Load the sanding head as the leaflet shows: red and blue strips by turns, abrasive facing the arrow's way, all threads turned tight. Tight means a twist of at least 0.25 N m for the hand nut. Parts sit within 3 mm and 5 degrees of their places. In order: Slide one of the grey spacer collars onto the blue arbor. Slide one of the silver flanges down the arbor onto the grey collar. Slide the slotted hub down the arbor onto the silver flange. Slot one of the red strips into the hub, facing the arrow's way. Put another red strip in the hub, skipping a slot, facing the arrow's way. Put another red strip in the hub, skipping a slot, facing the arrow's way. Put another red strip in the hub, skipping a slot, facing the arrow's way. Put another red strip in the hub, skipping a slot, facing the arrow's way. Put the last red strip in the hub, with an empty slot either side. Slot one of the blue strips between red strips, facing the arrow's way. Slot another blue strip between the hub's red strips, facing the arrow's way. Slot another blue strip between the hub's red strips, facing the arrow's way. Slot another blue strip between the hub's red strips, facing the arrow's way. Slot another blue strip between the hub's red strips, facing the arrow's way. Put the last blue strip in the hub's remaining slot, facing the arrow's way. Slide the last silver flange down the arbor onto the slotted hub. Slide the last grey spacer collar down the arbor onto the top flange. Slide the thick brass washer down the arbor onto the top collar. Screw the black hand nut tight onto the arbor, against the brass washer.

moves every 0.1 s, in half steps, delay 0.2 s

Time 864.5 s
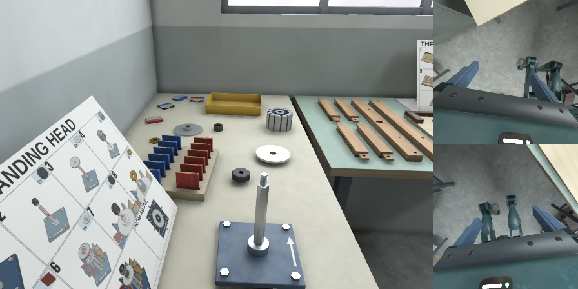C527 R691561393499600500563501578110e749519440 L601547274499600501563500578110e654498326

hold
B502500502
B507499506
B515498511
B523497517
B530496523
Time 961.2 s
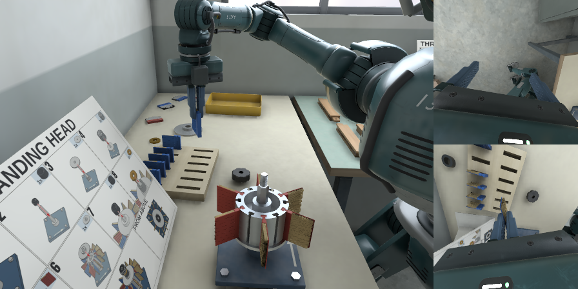C527 R492566419500600501597500524006e532520481 L624572238500600499410500543110e563495276

R587500403498594499500e489448440
R589500402497594500500e494442431
R590500403499594502500e499436418
R590502400498594499500e506434405
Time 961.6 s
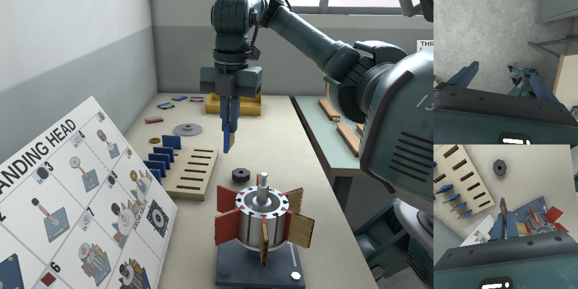C527 R511566399500600501590501456006e530510470 L624572238500600499410500543110e563495276

R587502401498594499500e518434397
R572504404497588500500
R545506408497574500500
R521512425498556499500
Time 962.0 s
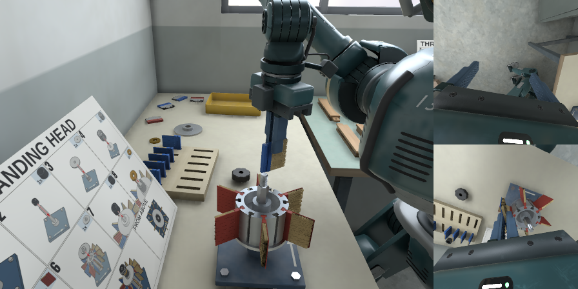C527 R532566375500600501532501405006e534492444 L624572238500600499410500543110e563495276

R506518451498536499500
R502516476497516500500
hold
R498502499500502500500
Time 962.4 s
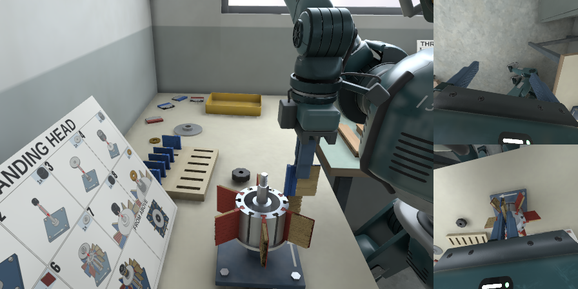C527 R537569362500600501497501400006e535490432 L624572238500600499410500543110e563495276

R498500499
R500500500500500500500
hold
hold
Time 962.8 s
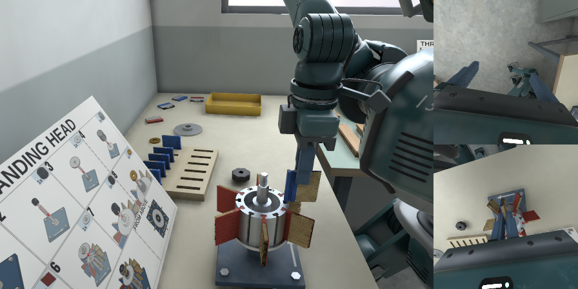C527 R537570361500600500494500400006e535490431 L624572238500600499410500543110e563495276

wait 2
R497504500
R497510500
R500512500
R500508500
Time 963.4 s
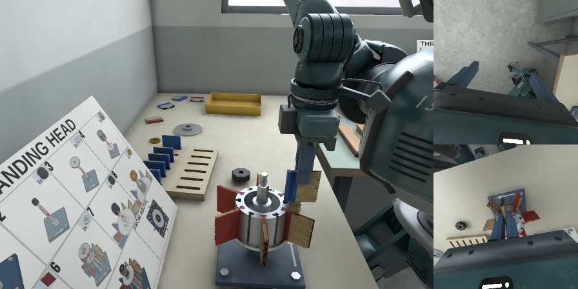C527 R536570361500600500494500400006e535490431 L624572238500600499410500543110e563495276

R500498500
R500494500
hold
hold
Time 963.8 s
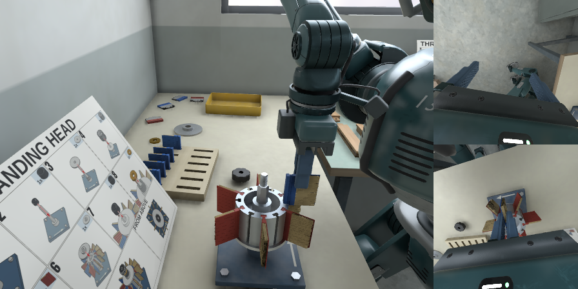C527 R536571361500600500494500400006e535490431 L624572238500600500410500543110e563495276

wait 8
R502502501500498500500
R502504501
R500506500
R500506500
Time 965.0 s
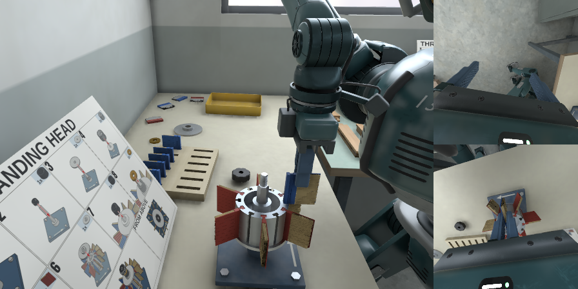C527 R537571361500600500495500400006e535490431 L624572238500600499410500543110e563495276

hold
hold
R502518501
R502538501
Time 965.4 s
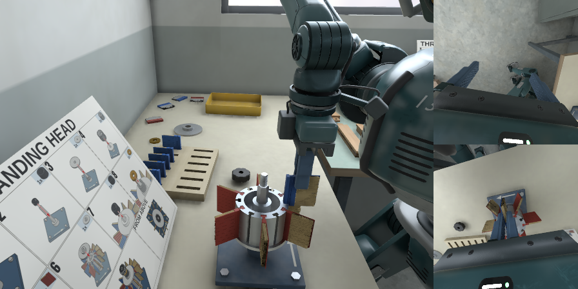C527 R537572361500600500495500400006e535490431 L624572238500600499410500543110e563495276

R502550501500498500500
R502552501
R502542501498498499500
R502528501498498499513
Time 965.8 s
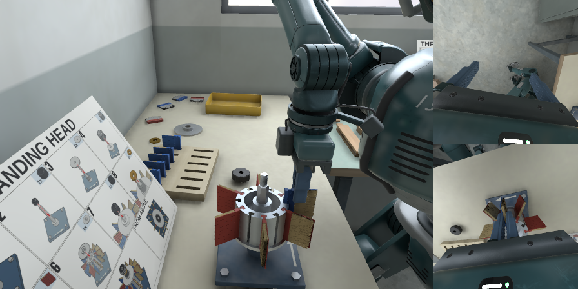C527 R537581361500600500496500400006e533492428 L624572238500600499410500543110e563495276

R500514500
R500504500
hold
R500496500
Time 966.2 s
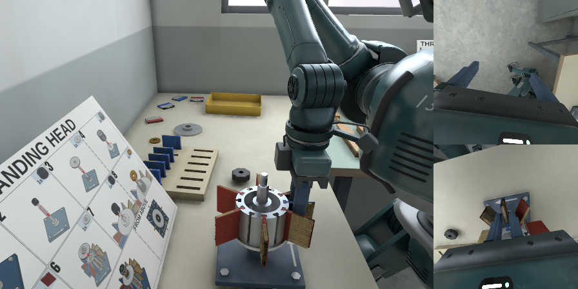C527 R537586361500600500497500400019e531494426 L624572238500600499410500543110e563495276

R500482500
R499464504500498500500
R500452526500482500500
R494448552500460500500
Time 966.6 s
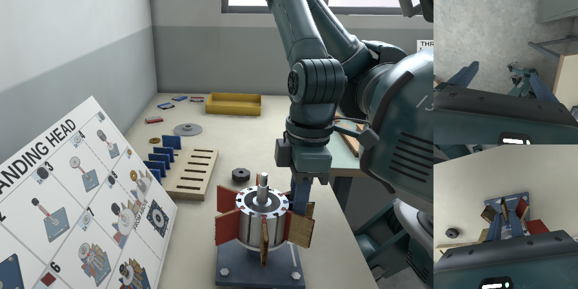C527 R537582362500600500498500400019e532493428 L624572238500600500410500543110e563495276

R471466582500432500500
R443490603501408498500
R425502609501398498500e483568624
R418506606500398500500e497568616
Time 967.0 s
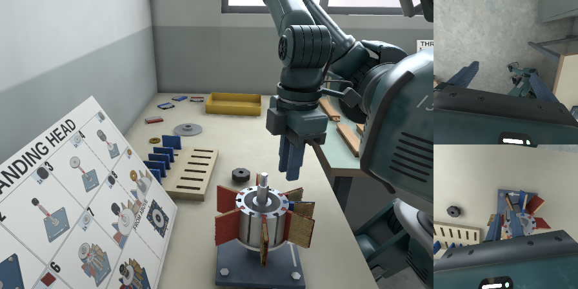C527 R532574375500600499536499407019e531495443 L624572238500600500410500543110e563495276

R420506603502402501500e506570602
R421506598502406501500e510572587
R421506598501408498500
R421506598501408498500
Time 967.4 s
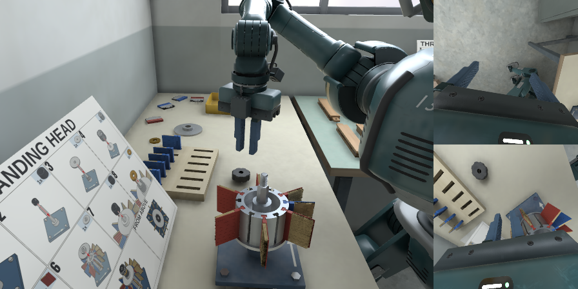C527 R515575398500600499590500457019e530510469 L624572238500600500410500543110e563495276

R423504597502406501500
R423504597502406501500
R421504596500408500500e519528531
R422506594500410500500e515522522
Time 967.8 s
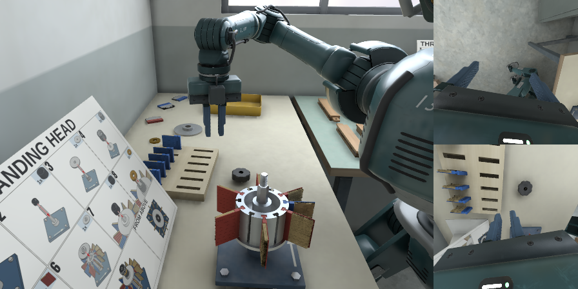C527 R498576420500600500597500526019e534523484 L624572238500600500410500543110e563495276

R425510594502412501500e508528516
R425522594502414501500
R429540589500420500500
R442558576500436500500
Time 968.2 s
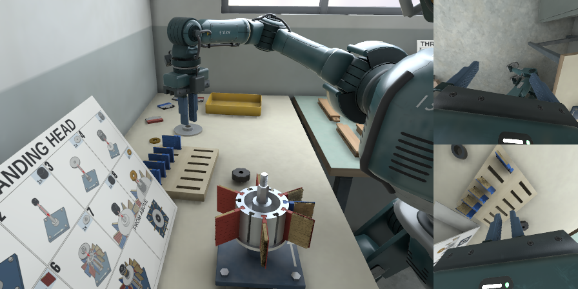C527 R481578441500600499559500581019e537530489 L624572238500600500410500543110e563495276

R455564559502456501500
R469552539502472501500
R481536523500482503500
R493518509
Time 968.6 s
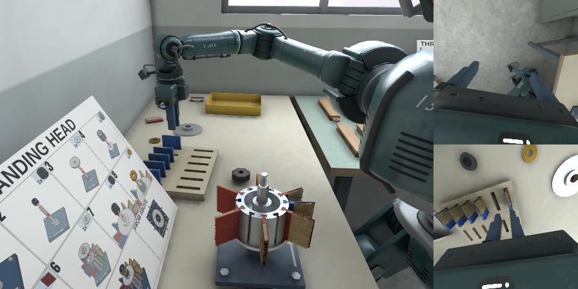C527 R470590456501600500520500598019e536536490 L624572238500600500410500543110e563495276

R498506503
hold
hold
hold
R500514500
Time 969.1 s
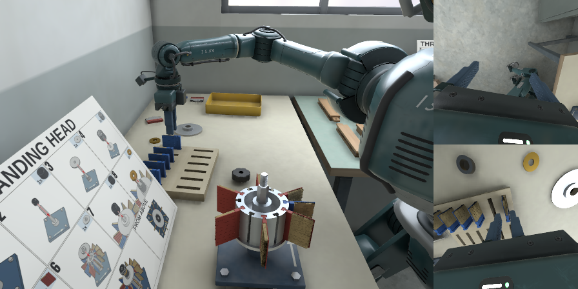C527 R468593458500600500515500599019e536538490 L624572238500600500410500543110e563495276

R500530500
R499536502
R502530501501500498481
R500516500
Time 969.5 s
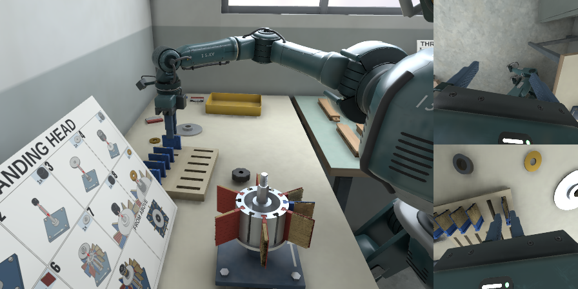C527 R468597458500600500515500599019e536539491 L624572238500600499410500543110e563495276

hold
R500500500
hold
hold
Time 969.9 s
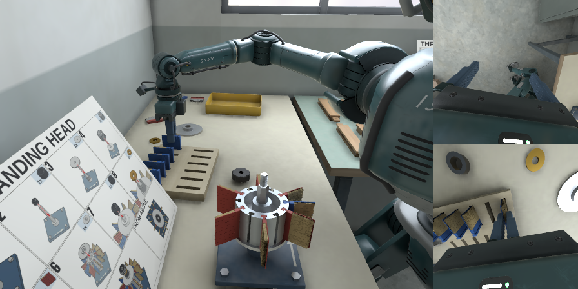C527 R468600458500600500515500599006e535541490 L624572238500600499410500543110e563495276

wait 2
R500498500
R500484500
R500466500
R500446500e506474499
R501430496500502500500
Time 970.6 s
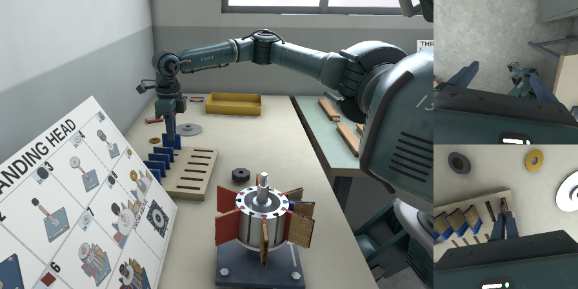C527 R468597458500600500515500599006e536540490 L624572238500600499410500543110e563495276

R511414483500514500500
R526404464500528500500
R546416437500548500500
R563436412500566500500
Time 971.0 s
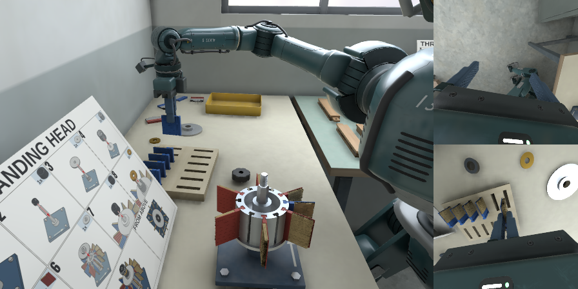C527 R470581456500600500522500597006e536534490 L624572238500600499410500543110e563495276

R571456401500574500500
R575468396500576500500e494466482
R579480392500574500500e490460474
R579492392498572499500
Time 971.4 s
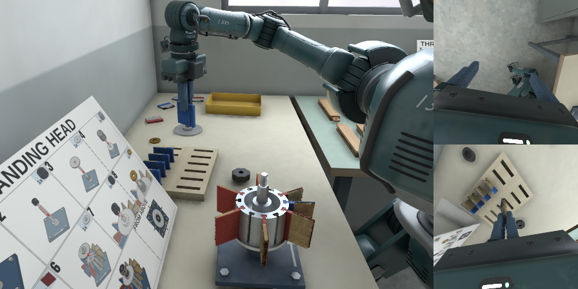C527 R484568437499600500566500575006e537528489 L624572238500600499410500543110e563495276

R579500392498572499500
R579502392498572499500
R580504390498572499500e476452440
R580504390497570500500e479444427
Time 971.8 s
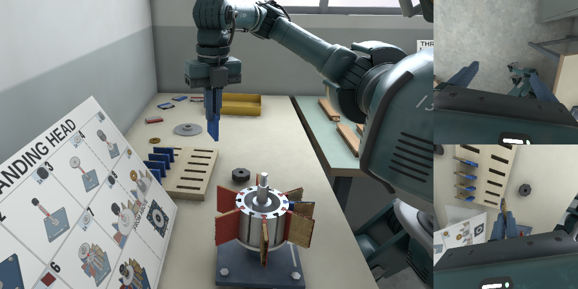C527 R501566413499600501596500529006e533520481 L624572238500600499410500543110e563495276

R580504390499570502500e481444415
R576504395498568499500e487446408
R568504406498562499500
R555504421497550500500
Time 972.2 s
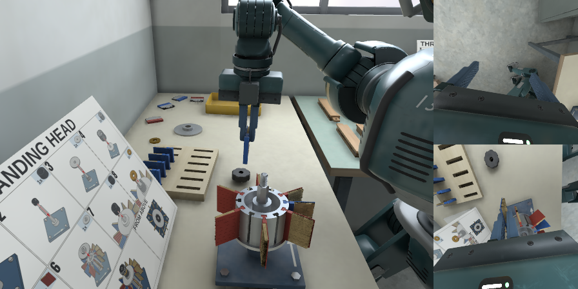C527 R519567390499600501597501477006e528509466 L624572238500600499410500543110e563495276

R537510447497532500500
R520516472498518499500
R506512489498508499500
R502504497
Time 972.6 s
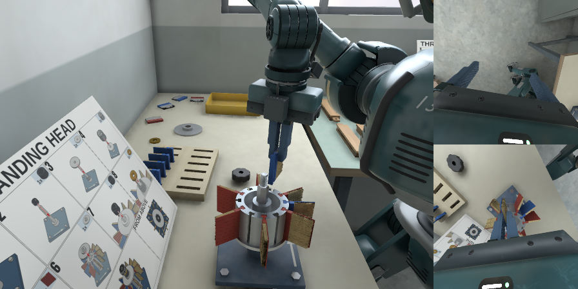C527 R529568375500600501585501447006e528500449 L624572238500600499410500543110e563495276

hold
hold
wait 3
R497502500
R497506500500498500500
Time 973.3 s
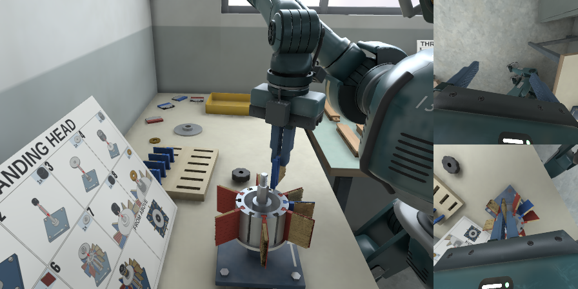C527 R530569375500600500584500446006e528500448 L624572238500600499410500543110e563495276

R499510502
R499512502
R500508500
R500504500
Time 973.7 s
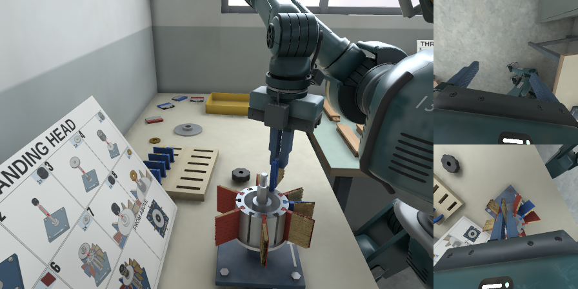C527 R529571375500600500584500446006e527501448 L624572238500600499410500543110e563495276

hold
hold
R500518500
R500536500
R500548500
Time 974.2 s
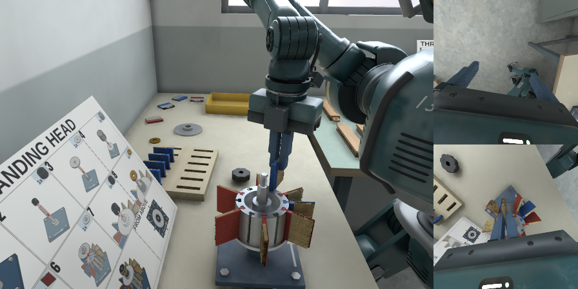C527 R530572375500600500584500446006e527501448 L624572238500600500410500543110e563495276

R500552500
R500544500
R500530500500500500513e495504491
R500514500
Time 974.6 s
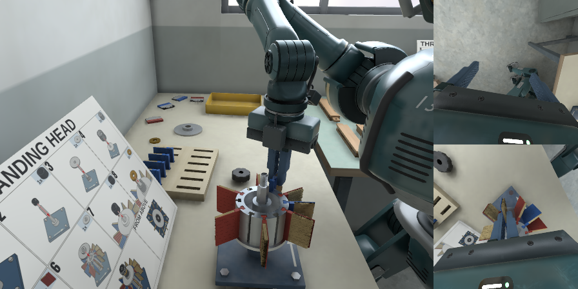C527 R529581375500600500584500446006e524504446 L624572238500600499410500543110e563495276

hold
hold
R500498500
R500482500
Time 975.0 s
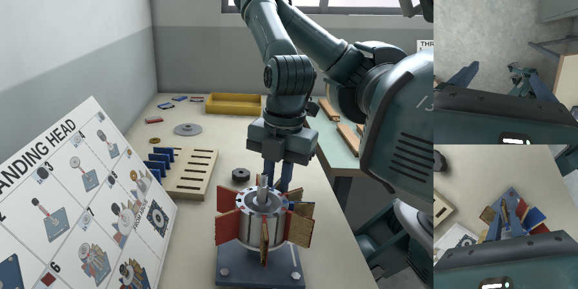C527 R530585375500600500584500446019e523505445 L624572238500600499410500543110e563495276

R498464503500496500500
R479452519500480500500
R458454540500462500500
R434474567501438498500
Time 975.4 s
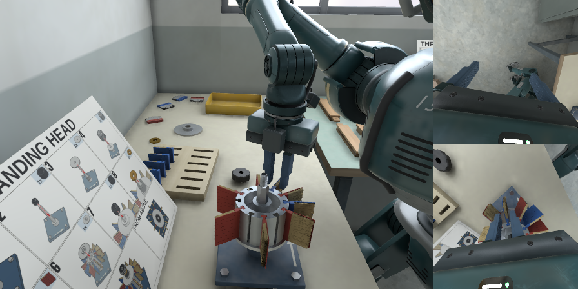C527 R528579377500600500588500452019e525504449 L624572238500600500410500543110e563495276

R415494588501418498500
R405504596498408499500e510556587
R404504598500408500500
R405504596502410501500
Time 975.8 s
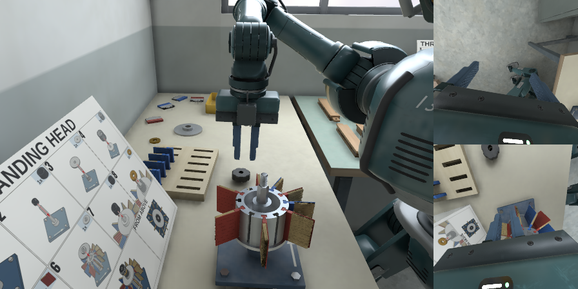C527 R510575394500600499600500506019e526514467 L624572238500600500410500543110e563495276

R406504592500410500500
R406504592500410500500
R408506593502412501500e510526526
R409518591502418501500e505524517
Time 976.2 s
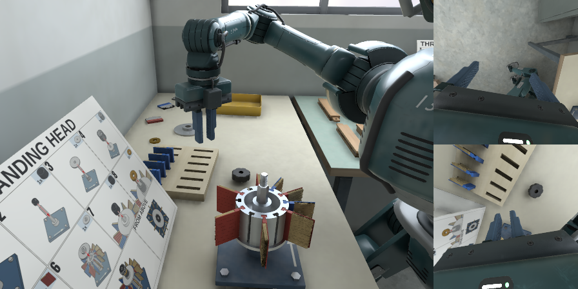C527 R492576412501600499579500562019e528523477 L624572238500600500410500543110e563495276

R414534585502426501500e497526508
R427554572502442501500
R442566556502460501500
R459560539502476501500
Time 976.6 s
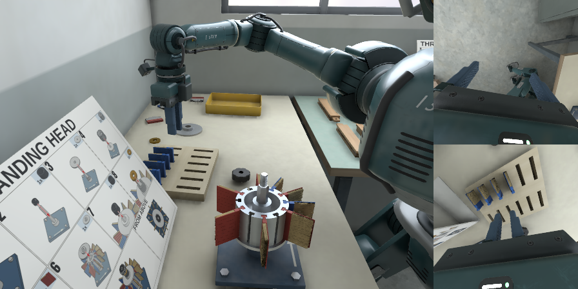C527 R473581432501600500532500595019e529529481 L624572238500600500410500543110e563495276

R474542523500486503500
R487522510
R498508503500498500500
hold
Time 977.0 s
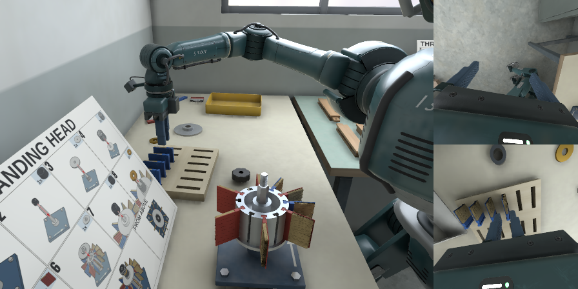C527 R466592439500600500515500599019e527535481 L624572238500600500410500543110e563495276

R498498499
R498498499
hold
hold
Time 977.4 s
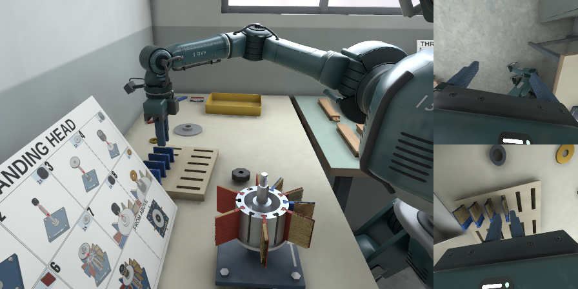C527 R465593440500600500515500599019e527535481 L624572238500600499410500543110e563495276

R500516500
R501532498
R500536500
R500528500500500500481
R500516500
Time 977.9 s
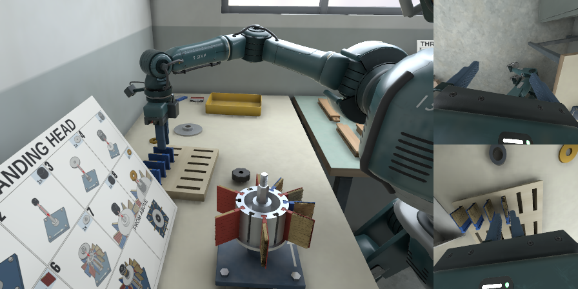C527 R466596439500600500515500599019e527537481 L624572238500600499410500543110e563495276

hold
hold
hold
hold
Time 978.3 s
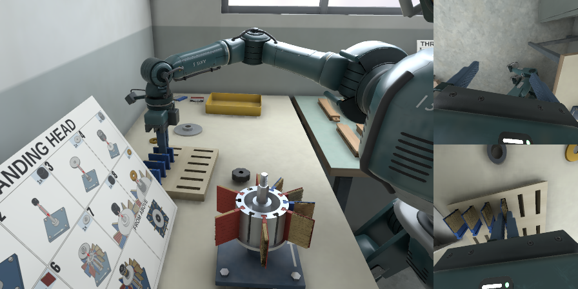C527 R465600439500600500515500599006e527538481 L624572238500600499410500543110e563495276

R500498500
R500486500
R500468500
R500452500
R501438498500502500500
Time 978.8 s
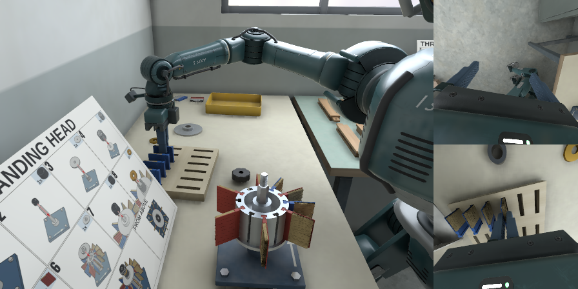C527 R466598439500600500515500599006e527538481 L624572238500600499410500543110e563495276

R506420489500504500500e505462494
R517406475500508500500
R538416449500520500500
R557438422500530500500
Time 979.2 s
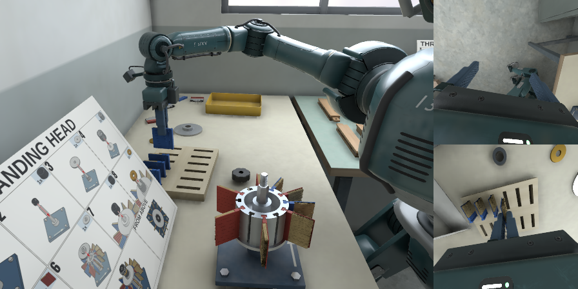C527 R467582438500600500517500599006e528532481 L624572238500600499410500543110e563495276

R568452408500534500500
R573462405500536500500
R573474402500540500500e491464467
R573486402498542499500e488464460
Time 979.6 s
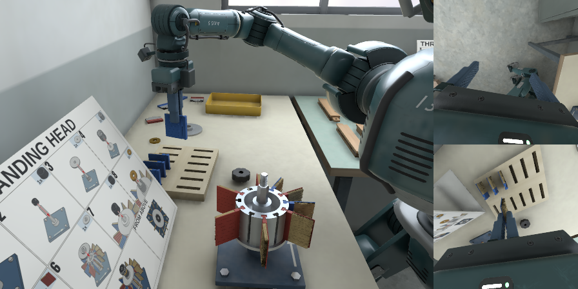C527 R480569421499600500539500592006e528525478 L624572238500600499410500543110e563495276

R575496399498544499500e486466453
R575502399498544499500
R576504402500544500500
R573504405500542500500
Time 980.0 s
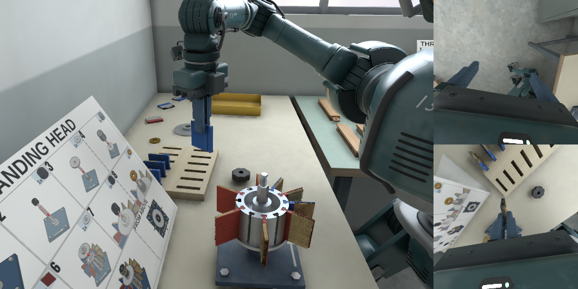C527 R496566399500600500566500575006e526517469 L624572238500600499410500543110e563495276

R562504416498538499500e493468435
R548506433497530500500
R531510458497520500500
R517514478498510499500
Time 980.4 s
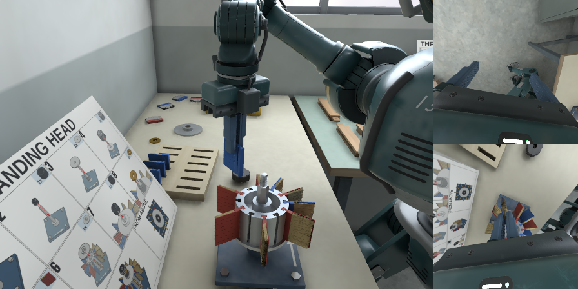C527 R511567380500600501585500552006e523510454 L624572238500600499410500543110e563495276

R506510492
hold
R500500500
hold
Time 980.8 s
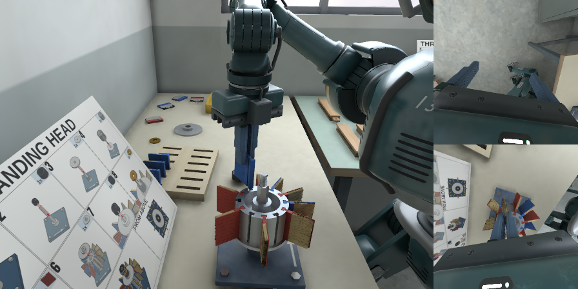C527 R514569375500600500589500547006e522508449 L624572238500600499410500543110e563495276

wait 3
R500502500
R499506502
R498510503
R499512502
R500510500
hold
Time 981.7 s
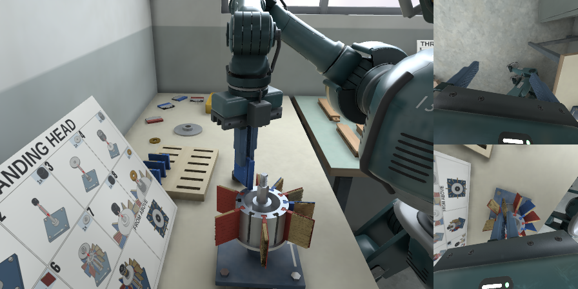C527 R514570375500600500589500547006e522509450 L624572238500600500410500543110e563495276

hold
hold
R500518500
R500536500
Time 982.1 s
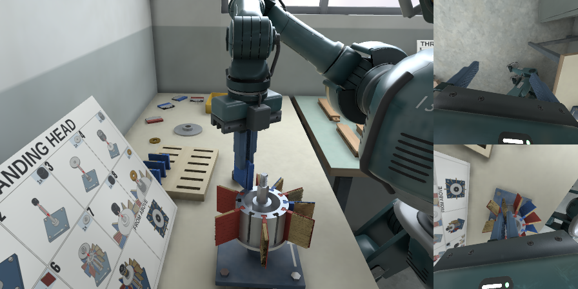C527 R514572375500600500589500547006e521510449 L624572238500600500410500543110e563495276

R500548500
R500552500
R500544500
R500528500500500500513
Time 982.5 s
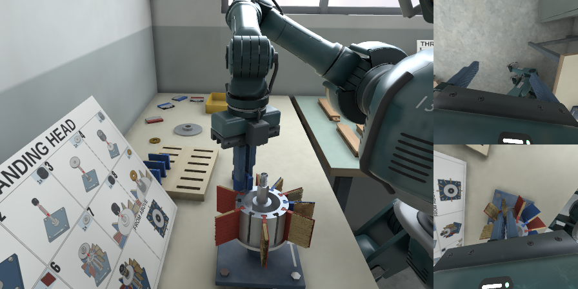C527 R514582375500600500589500547006e519514449 L624572238500600499410500543110e563495276

R500514500
hold
hold
R500496500
